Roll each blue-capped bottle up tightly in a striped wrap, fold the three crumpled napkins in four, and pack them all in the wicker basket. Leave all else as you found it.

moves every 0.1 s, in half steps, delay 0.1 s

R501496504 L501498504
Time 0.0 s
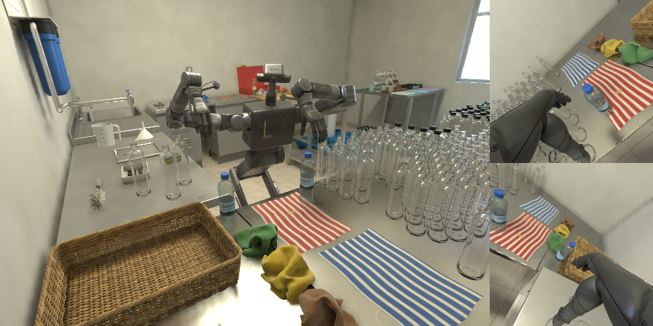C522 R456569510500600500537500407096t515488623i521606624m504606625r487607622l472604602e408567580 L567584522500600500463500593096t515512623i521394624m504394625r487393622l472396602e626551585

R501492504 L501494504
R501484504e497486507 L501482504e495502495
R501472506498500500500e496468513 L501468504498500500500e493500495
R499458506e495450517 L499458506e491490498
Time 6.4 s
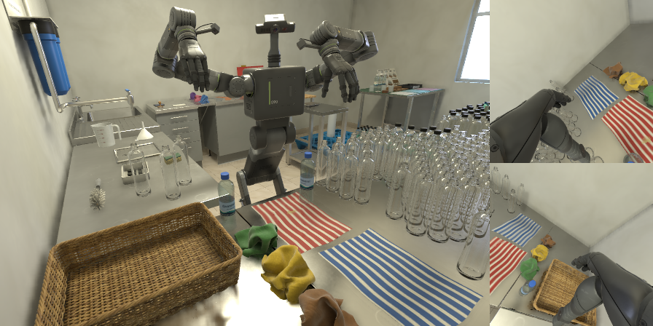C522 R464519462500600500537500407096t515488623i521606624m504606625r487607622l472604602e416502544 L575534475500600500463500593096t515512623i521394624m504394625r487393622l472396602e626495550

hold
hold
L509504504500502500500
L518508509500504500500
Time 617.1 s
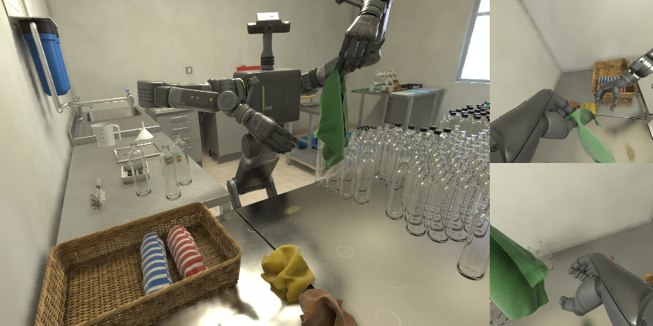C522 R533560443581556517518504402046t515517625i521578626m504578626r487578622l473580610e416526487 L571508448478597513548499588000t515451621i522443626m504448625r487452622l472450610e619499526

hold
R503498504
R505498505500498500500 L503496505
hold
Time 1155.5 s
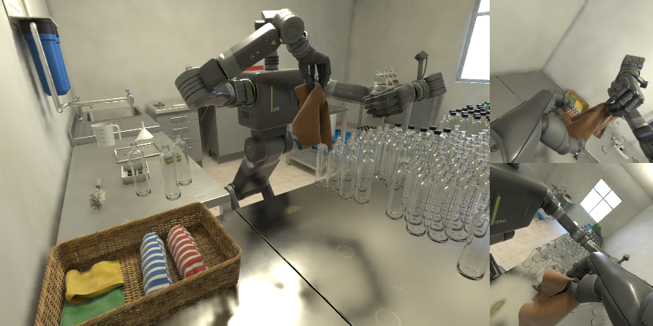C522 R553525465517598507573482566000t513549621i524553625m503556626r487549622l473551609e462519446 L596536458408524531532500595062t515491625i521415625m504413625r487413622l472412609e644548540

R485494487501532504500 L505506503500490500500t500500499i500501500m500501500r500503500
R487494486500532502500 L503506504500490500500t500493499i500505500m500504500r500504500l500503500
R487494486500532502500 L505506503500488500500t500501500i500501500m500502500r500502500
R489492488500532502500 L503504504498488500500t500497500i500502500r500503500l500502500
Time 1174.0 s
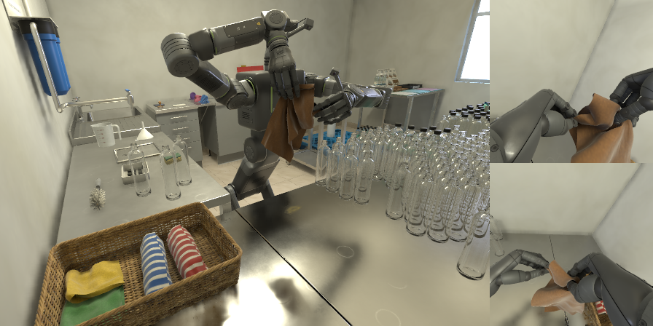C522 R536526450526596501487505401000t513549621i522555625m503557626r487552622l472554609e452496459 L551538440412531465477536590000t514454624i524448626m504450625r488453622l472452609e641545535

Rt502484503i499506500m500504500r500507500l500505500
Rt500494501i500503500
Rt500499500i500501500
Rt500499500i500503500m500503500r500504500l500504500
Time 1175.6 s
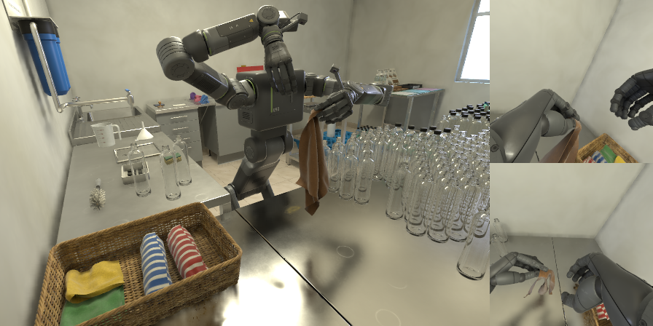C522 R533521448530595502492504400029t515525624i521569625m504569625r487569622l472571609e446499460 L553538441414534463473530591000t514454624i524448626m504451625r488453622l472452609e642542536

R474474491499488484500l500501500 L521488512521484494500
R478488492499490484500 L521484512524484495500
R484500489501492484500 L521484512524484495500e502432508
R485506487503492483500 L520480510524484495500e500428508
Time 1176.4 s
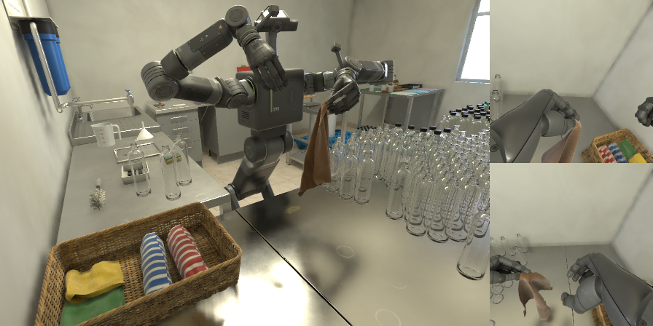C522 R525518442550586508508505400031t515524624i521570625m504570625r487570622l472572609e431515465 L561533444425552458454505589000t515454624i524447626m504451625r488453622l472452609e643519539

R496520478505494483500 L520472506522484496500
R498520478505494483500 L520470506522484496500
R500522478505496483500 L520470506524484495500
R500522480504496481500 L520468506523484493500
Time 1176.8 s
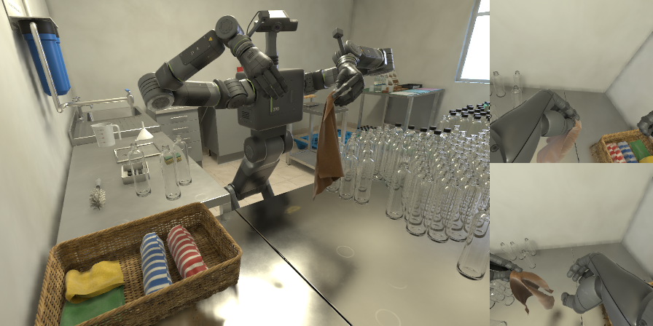C522 R525522438559579513513507401031t515524624i521570625m504570625r487570622l472572609e426523468 L565528444432561459444493583000t515453624i524447626m504451625r488453622l472452609e641509540

R502524479504494481500 L520470506523482493500
R502524481504494481500 L520470508524482495500
R507526484504494481500 L520470510524484495500
R511528485504494481500t500501500r500499500l500499500 L520470510522484496500e471460498
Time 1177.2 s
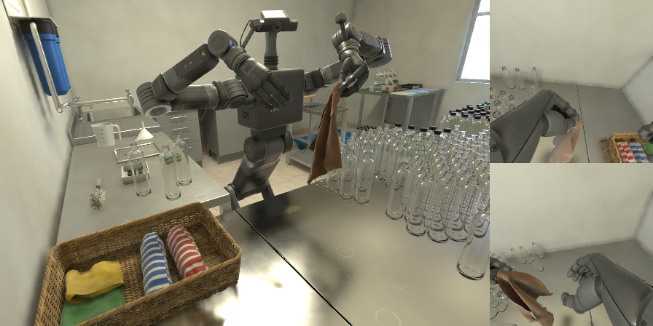C522 R525526433569570518518508402031t515524624i521570625m504570625r487570622l472572609e422530471 L569523445439570462434482573000t515453624i524447626m504451625r488453622l472452609e636501539

R518528486504494481500i500499500 L520468508522484496500e467458497
R522530487504494481500i500501500 L520468508524484495500e466462493
R527534491504494481500i500499500m500499500 L518468509523484493500t504471485
R531538492504492481500i500501500m500501500 L518468509523484493500
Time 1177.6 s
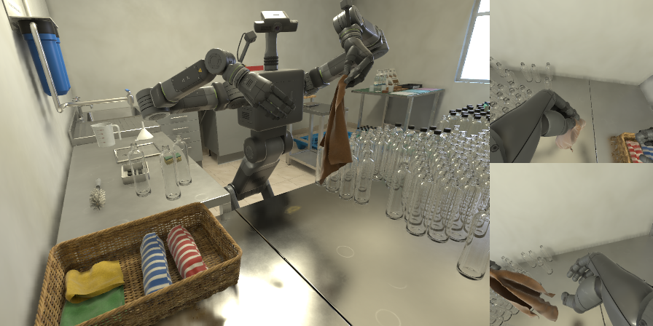C522 R528532430576560524523509403030t515525624i521570625m504570625r487570622l472572609e420534474 L573517447445577467426474562000t515453624i524447627m504451625r488453622l472452609e630493539

R538540494504492481500t500504499i500498500m500499500 L518468509524484495500
R540540494504492479500t500501500r500499500l500499500 L520466508522484496500
R542540496504494479500t500503500 L520468508522484496500
R542540496504494481500t500499500m500499500 L518470509521484494500
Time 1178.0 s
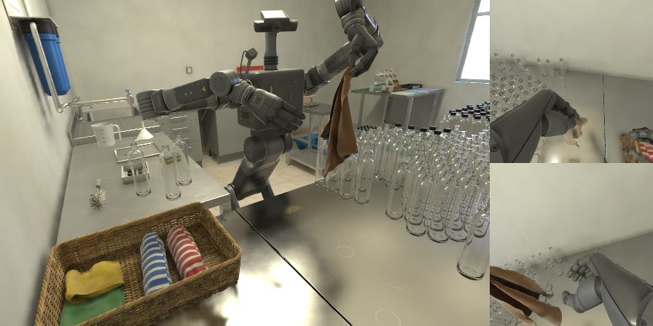C522 R535540429582548530530508405027t515527624i521569625m504569625r487569622l472571609e421534473 L577511449451583474419468549000t515453624i524447627m504451625r488453622l472452609e623488536

R540538498503496483500t500499500 L514472507519486494500
R535532499503496485500 L512474508516488497500
R529526500502496489500 L511480506512490498500
R521516502500498492500 L509484506510492498500
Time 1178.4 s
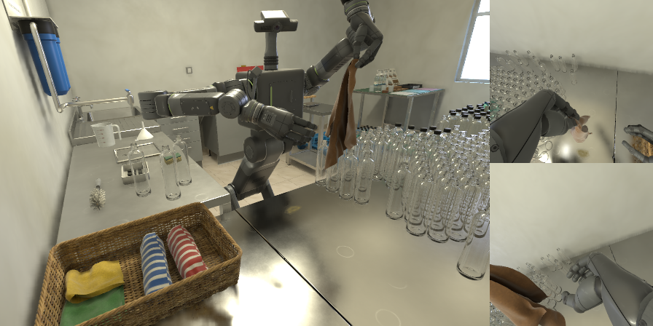C522 R543547428586537534534507406027t515526624i521568625m504568625r487569622l473571609e423533470 L580506450456588481414465536000t515453624i524447627m504451625r488453622l472452609e615484533

R513508502
R505502503
R501498504500500500500
hold
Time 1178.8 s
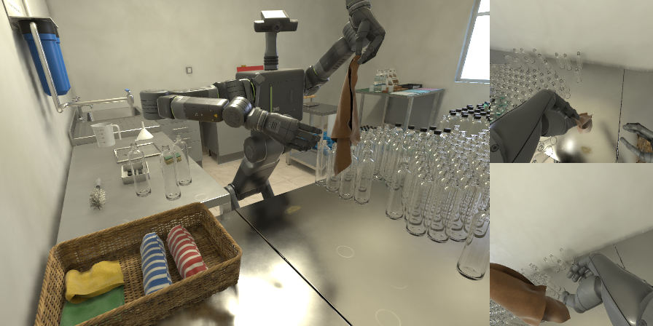C522 R546550428587534535535506407027t515526624i521568625m504568625r487569622l473571609e425532468 L581504450457589484412464531000t515453624i524446627m504451625r488453622l472452609e612483532

hold
hold
hold
R503496504
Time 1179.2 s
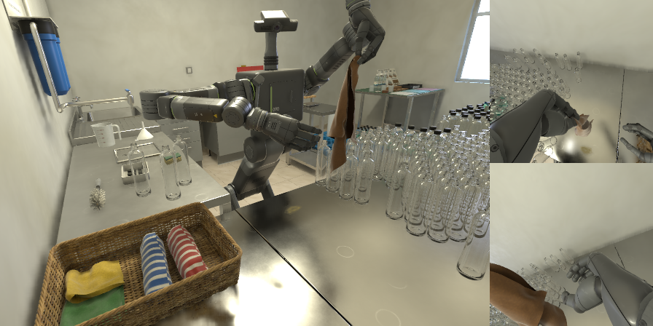C522 R546550428587534535536506407027t515526624i521568625m504568625r487569622l473571609e425532468 L581504450458589484412464532000t515453624i524446627m504451625r488453622l472452609e612483532

L502498502
R503496505
hold
R503496504 L503498504
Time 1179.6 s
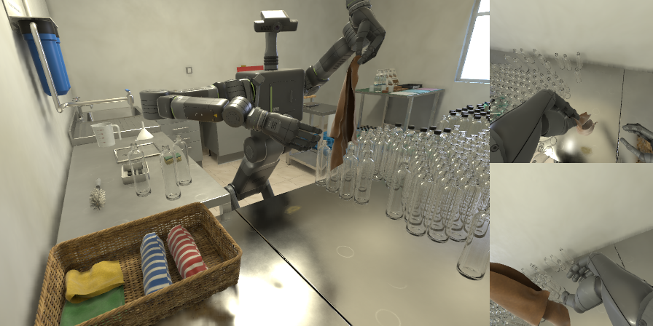C522 R546550428587534535536506407027t515526624i521568625m504568625r487569622l473571609e425532468 L581504450458589484412464532000t515453624i524446627m504451625r488453622l472452609e612483532

hold
hold
hold
hold
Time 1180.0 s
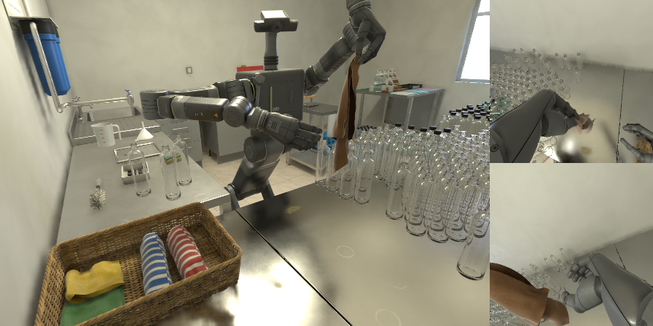C522 R546550428587534535536506407027t515526624i521568625m504568625r487569622l473571609e425532468 L582504450458589484412464532000t515453624i524446627m504451625r488453622l472452609e612483532

hold
hold
hold
hold
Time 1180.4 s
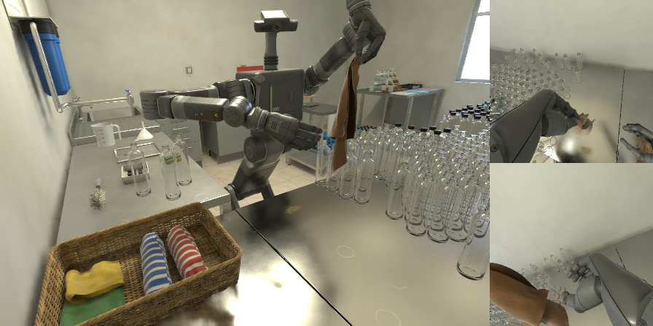C522 R546550428587534535536506407027t515526624i521568625m504568625r487569622l473571609e425532468 L582504450458589484412464532000t515453624i524446627m504451625r488453622l472452609e612483532

hold
hold
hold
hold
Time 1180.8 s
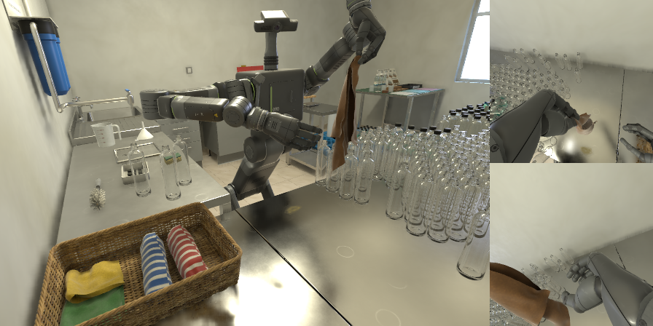C522 R546550428587534535536506407027t515526624i521568625m504568625r487569622l473571609e425532468 L582504450458589484412464532000t515453624i524446627m504451625r488453622l472452609e612483532

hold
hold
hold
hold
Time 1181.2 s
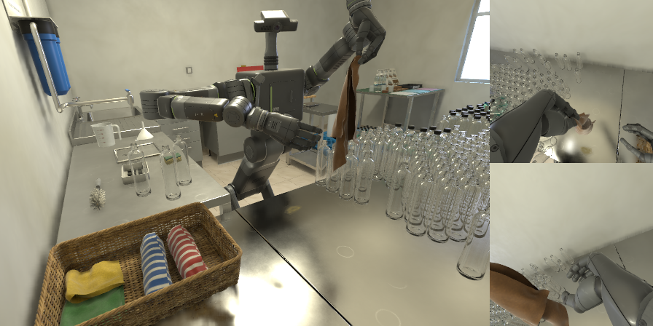C522 R546550428587534535536506407027t515526624i521568625m504568625r487569622l473571609e425532468 L582504450458589484412464532000t515453624i524446627m504451625r488453622l472452609e612483532

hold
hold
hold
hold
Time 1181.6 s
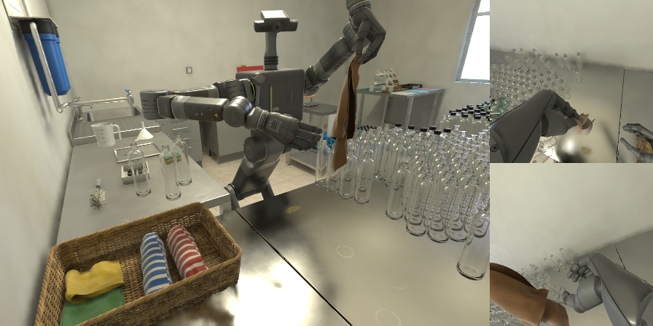C522 R546550428587534535536506407027t515526624i521568625m504568625r487569622l473571609e425532468 L582504450458589484412464532000t515453624i524446627m504451625r488453622l472452609e612483532

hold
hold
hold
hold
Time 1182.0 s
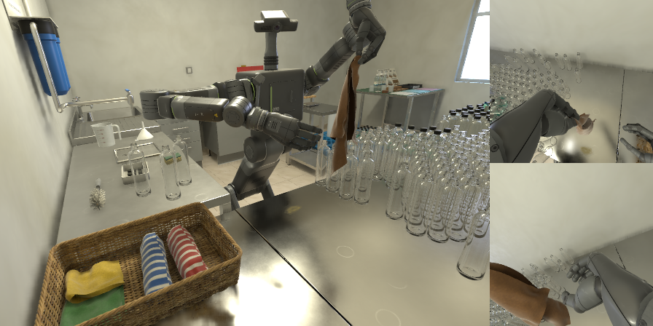C522 R546550428587534535536506407027t515526624i521568625m504568625r487569622l473571609e425532468 L582504450458589484412464532000t515453624i524446627m504451625r488453622l472452609e612483532

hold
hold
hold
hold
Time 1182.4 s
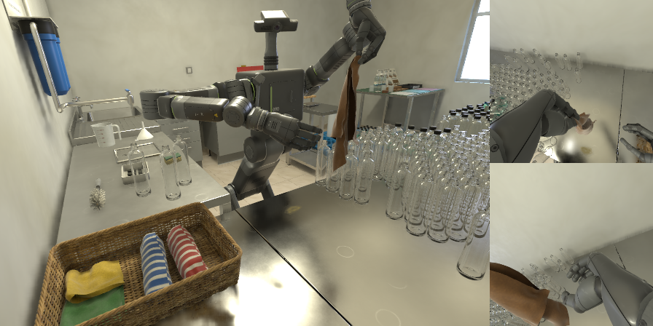C522 R546550428587534535536506407027t515526624i521568625m504568625r487569622l473571609e425532468 L582504450458589484412464532000t515453624i524446627m504451625r488453622l472452609e612483532

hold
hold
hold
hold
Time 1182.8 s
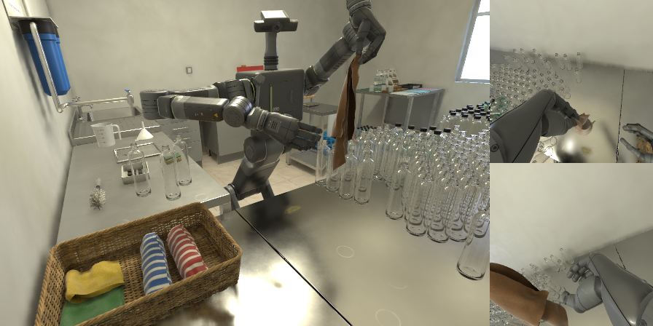C522 R546550428587534535536506407027t515526624i521568625m504568625r487569622l473571609e425532468 L582504450458589484412464532000t515453624i524446627m504451625r488453622l472452609e612483532

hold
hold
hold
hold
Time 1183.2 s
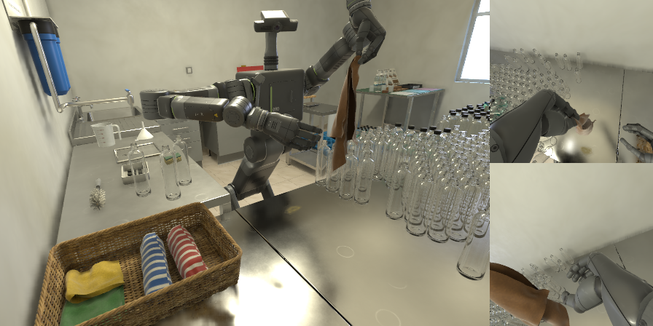C522 R546550428587534535536506407027t515526624i521568625m504568625r487569622l473571609e425532468 L582504450458589484412464532000t515453624i524446627m504451625r488453622l472452609e612483532

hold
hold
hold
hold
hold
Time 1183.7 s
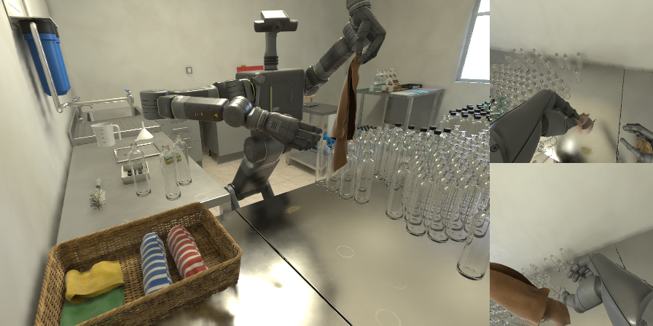C522 R546550428587534535536506407027t515526624i521568625m504568625r487569622l473571609e425532468 L582504450458589484412464532000t515453624i524446627m504451625r488453622l472452609e612483532

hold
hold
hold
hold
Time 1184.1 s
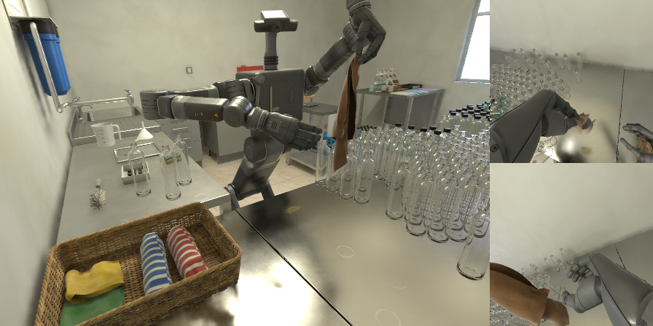C522 R546550428587534535536506407027t515526624i521568625m504568625r487569622l473571609e425532468 L582504450458589484412464532000t515453624i524446627m504451625r488453622l472452609e612483532

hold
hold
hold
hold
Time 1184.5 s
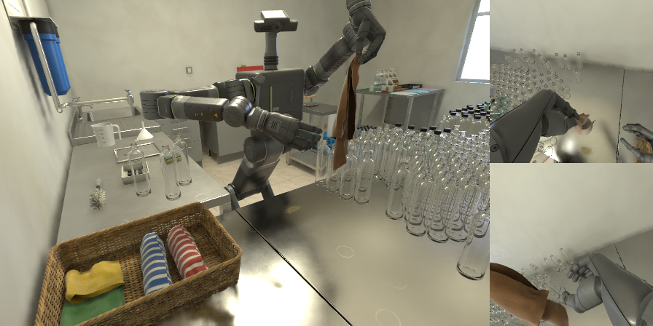C522 R546550428587534535536506407027t515526624i521568625m504568625r487569622l473571609e425532468 L582504450458589484412464532000t515453624i524446627m504451625r488453622l472452609e612483532

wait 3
R503498504500498500500 L502500502500504500500
R502500502500496500500 L502502500500510500500
R504500499498496500500 L504506499500516500500
R504502499498494500500 L505508497500518500500
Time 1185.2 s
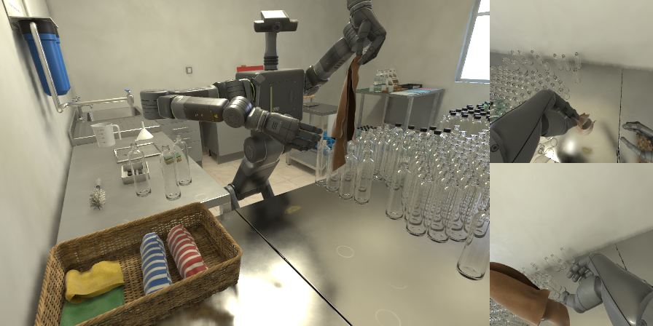C522 R546550428587534537537506407027t515526624i521568625m504568625r487569622l473571609e425532468 L582505450457589486414464535000t515453624i524446627m504451625r488453622l472452609e613483532

R506504499498492500500 L507508494500522500500
R506504499498492500500 L507508493500526500500
R506504501498492500500 L507510493500528500500
R506506501498492500500t500499500l500499500 L507512494500528500500
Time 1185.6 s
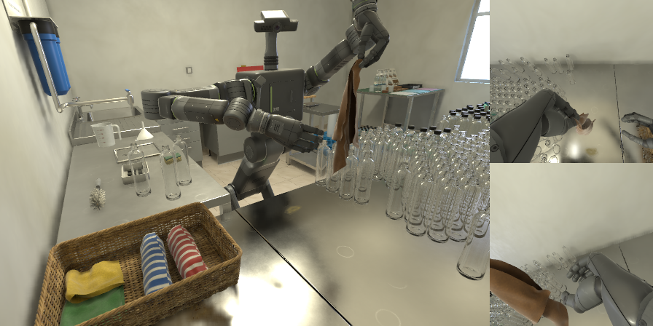C522 R547551427585534541542505409027t515526624i521568625m504568625r487569622l473571609e427532466 L583507448455589493420464549000t515453624i524447627m504451625r488453622l472452609e615486531

R507506503498492500500t501504500i500498500m500499500 L507510494498526500500
R507506503498492500500t500500501i500499500 L507510494498526500500
R509506502498490500500t500503500i500498500 L507510493500526500500e501510494
R509506504498490500500t500499500i500501500r500499500 L507512493500528500500
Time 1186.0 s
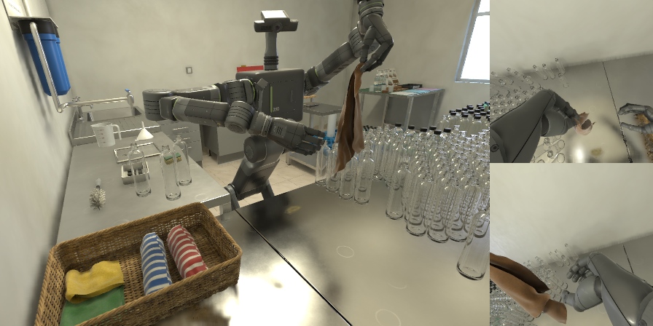C522 R548553427582535545547504412025t515527625i521567625m504567625r487569622l473570609e428532464 L584510447455589501431464563000t515452624i524447627m504451625r488453622l472452609e617489530

R511508504498490500500i500501500 L505512493500528500500
R511508504498490500500i500501500 L505512493500528500500
R511510506498490500500t500499500 L507512493500526500500
R511510506498490500500 L507512493500526500500
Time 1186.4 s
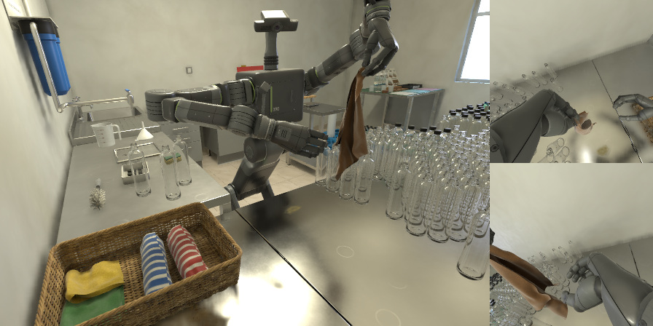C522 R550555427578536551553503415025t515527624i521567625m504567625r487568622l473570609e431532462 L585513445456589510444464575000t515452624i524447627m504451625r488453622l472452609e617492528

R514512507496490501500 L507512493498526500500
R516512507496490501500 L505512493498528500500
R520514510498490500500 L507514493500528500500
R523514512498490500500l500499500 L506514491500526500500
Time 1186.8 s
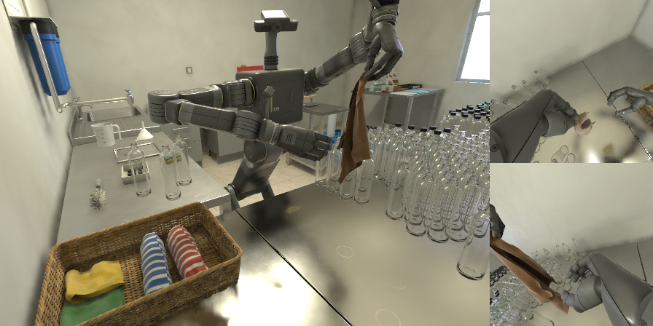C522 R553558428575537555559501419026t515526624i521567625m504567625r487568622l473570609e434533459 L586515443458589518459464584000t515452624i524447627m504450625r488453622l472452609e617495525

R530516516498490500500t500501500i500499500e525518483 L507514493500524500500
R534514518496490501500e525520481 L505512493500522500500e482504489
R537514521498492500500e527520482 L505510495500520500500e480500490
R537512523498492500500e527518482 L505508497498518500500e484498491
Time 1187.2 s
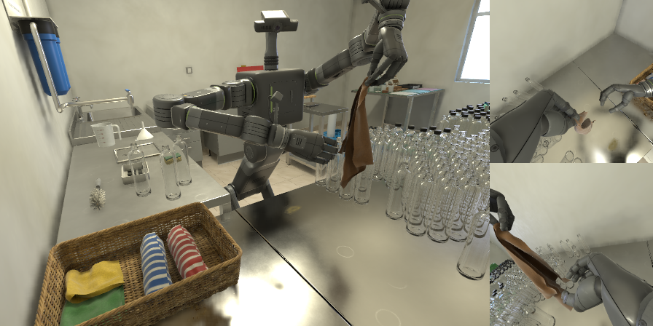C522 R558562431570538560565501424025t515527624i521567625m504567625r487568622l473569609e439536456 L588519440462589525474464589000t515451624i524447627m504450625r488453622l472452609e614498522

R535512522498494500500e525520485 L504506497498514500500e486504491
R532510518498494500500e522520487 L504504499500512500500
R526506515 L502504500500510500500
R516504511500496500500 L502504500500508500500
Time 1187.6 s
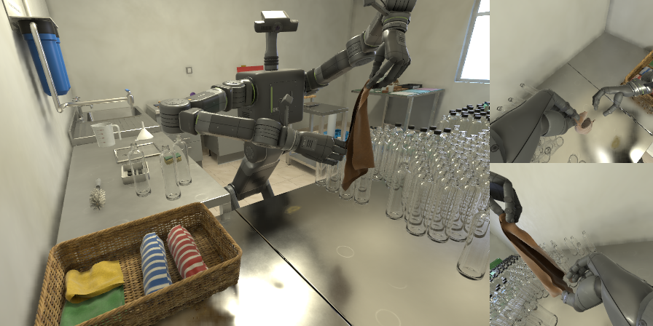C522 R565564434567539563568500427025t515527624i521566625m504567625r487568622l473569609e444540453 L588520439464589529483464592000t515451623i524447627m504450625r488453622l472452609e611498521

R510500508
hold
R501498504
hold
hold
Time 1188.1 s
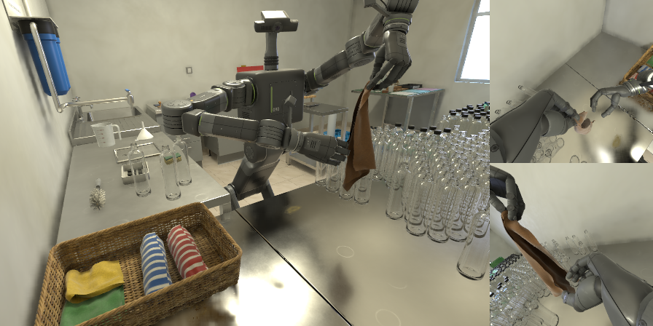C522 R567565435567539564569500428025t515527624i521566625m504567625r487568622l473569609e446540452 L589521439465589529485464592000t515451623i524447627m504450625r488453622l472452609e610499520

hold
hold
R498498502
hold
hold
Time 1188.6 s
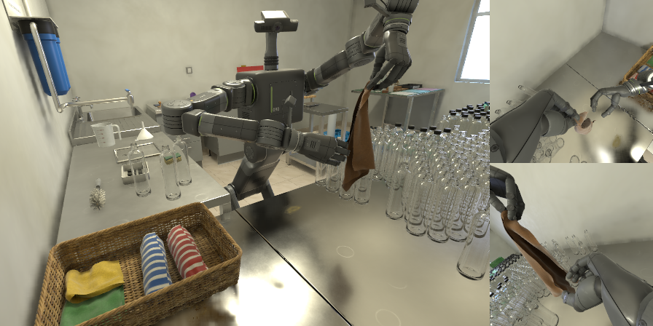C522 R567565435567539564569500428025t515527624i521566625m504567625r487568622l473569609e446541452 L589521439465589529485464592000t515451623i524447627m504450625r488453622l472452609e610499520

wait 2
R503500505500502500500t500501500r500499500
R508502509500504500500t500505499i500498500m500499500r500498500l500499500
R511506514498506500500t500501500i500499500m500498500
R514508520498506500500t500503500i500499500m500499500r500498500l500498500
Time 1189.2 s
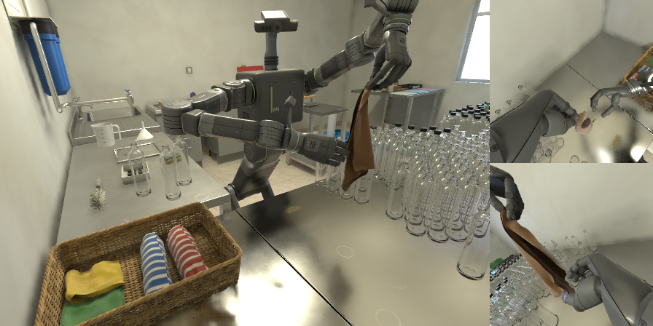C522 R567566435568539563568500427023t515529624i521566625m504567625r487567622l473569609e446540452 L589521439465589529485464592000t515451623i524447627m504450625r488453622l472452609e610499520

R517510521500506500500t500499500i500499500m500498500
R518510521t500503500i500498500m500499500
R521510522500502500500t500499500i500499500m500499500
R521510522t500502500i500499500
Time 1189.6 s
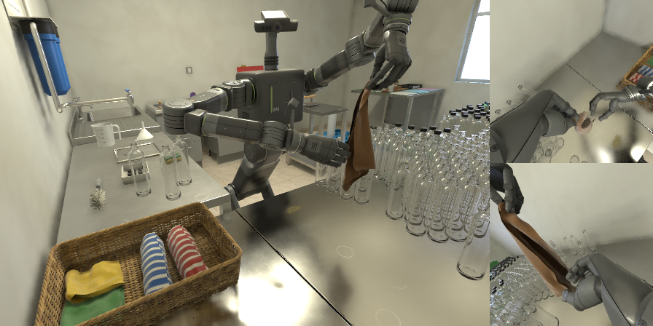C522 R570568439570539560565500424019t515531624i521564625m504565625r487565622l473567609e447540451 L589521439465589529485464592000t515451623i524447627m504450625r488453622l472452609e610499520

R520508520t500498500
R516506517t500499500l500499500
R513504516m500499500
R511502512
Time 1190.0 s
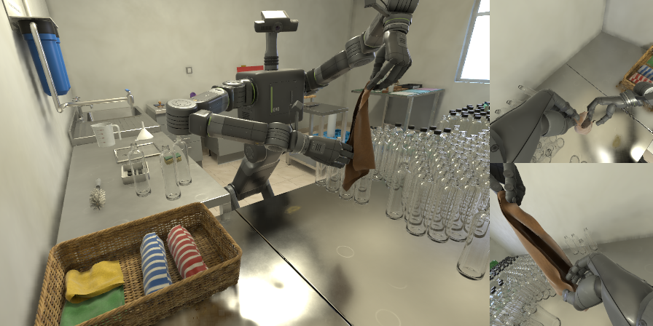C522 R574570442570539560565500424019t515530624i521563625m504565625r487565622l473567609e450540450 L589521439465589529485464592000t515451623i524447627m504450625r488453622l472452609e610499520

hold
R503498505
R501498504
hold
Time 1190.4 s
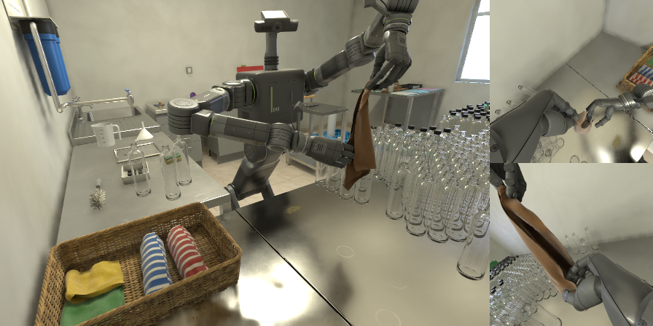C522 R575571443570539560565500424019t515530624i521563625m504564625r487565622l473566609e451540449 L589521439465589529485464592000t515451623i524447627m504450625r488453622l472452609e610499520

hold
hold
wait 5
R503498504t500504500i500496500m500495500r500495500l500495500
R507498503
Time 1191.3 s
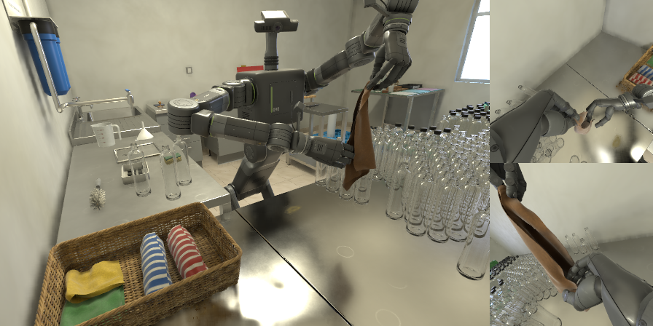C522 R575571443570539560565500424019t515530624i521563625m504564625r487565622l473566609e451540449 L589521439465589529485464592000t515451623i524447627m504450625r488453622l472452609e610499520

Rt500504500i500495500m500495500r500494500l500495500
Rt500504500i500495500m500495500r500494500l500495500
Ri500495500m500495500r500494500l500495500
Rt500504500i500495500m500495500r500494500l500495500
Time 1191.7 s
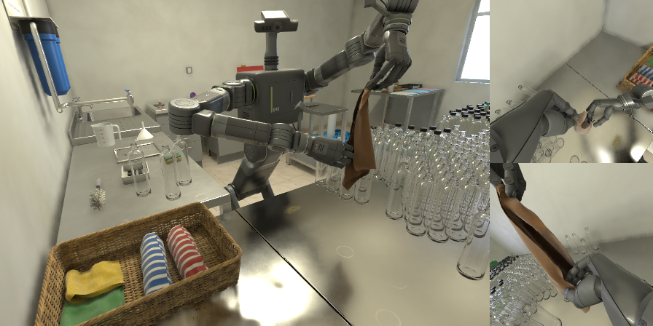C522 R576571443570539560565500424008t515535624i521558625m504557625r487558622l473560609e451540449 L589521439465589529485464592000t515451623i524447627m504450625r488453622l472452609e610499520

Rt500504500i500495500m500495500r500494500l500495500
R501498504t500504500i500495500m500495500r500494500l500495500
Rt500504500i500494499m500495500r500495499l500494500
Rt500506500m500495500
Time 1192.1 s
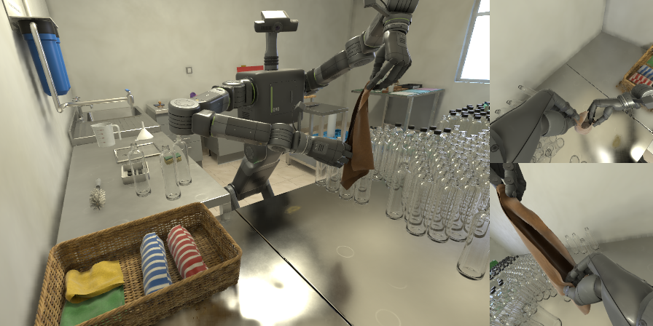C522 R576571443570539560565500424000t515537625i521553626m504551626r487550622l472553609e451540449 L589521439465589529485464592000t515451623i524447627m504450625r488453622l472452609e610499520

Rt500506499i500496499m500498499
Rt501517494i499490496m500494497
Rt503528488i498484493m501491495
Rt504536483i497480491m501488494
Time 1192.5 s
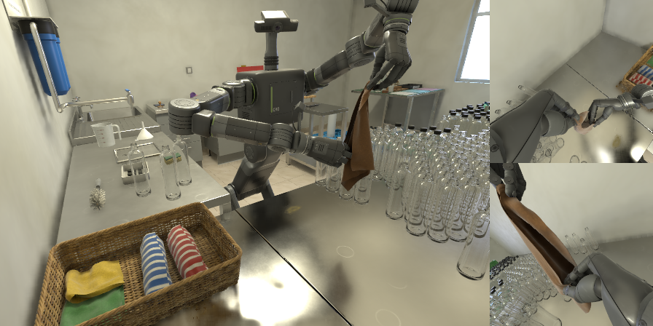C522 R576571443570539560565500424000t515537626i522551626m504551627r487547621l473549609e451540449 L589521439465589529485464592000t515451623i524447627m504450625r488453622l472452609e610499520

hold
hold
hold
Rt505533484
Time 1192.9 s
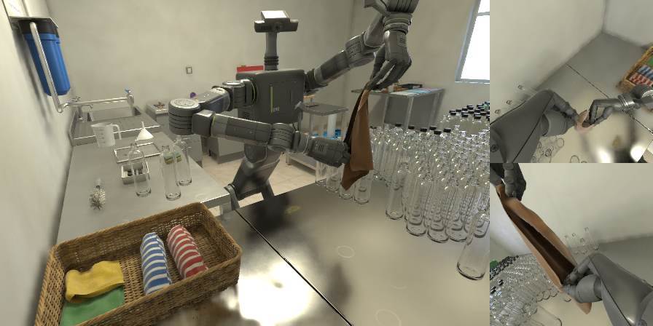C522 R576571443570539560565500424000t514540625i522550625m503546625r487547621l473549609e451540449 L589521439465589529485464592000t515451623i524447627m504450625r488453622l472452609e610499520

hold
hold
hold
hold
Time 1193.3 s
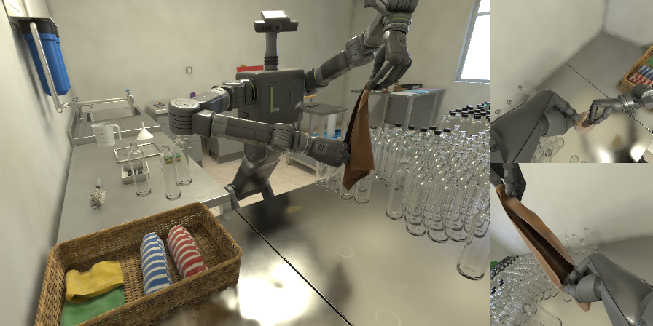C522 R576571443570539560565500424000t514541625i522550626m502546625r487547621l473549609e451540449 L589521439465589529485464592000t515451623i524447627m504450625r488453622l472452609e610499520

hold
hold
hold
hold
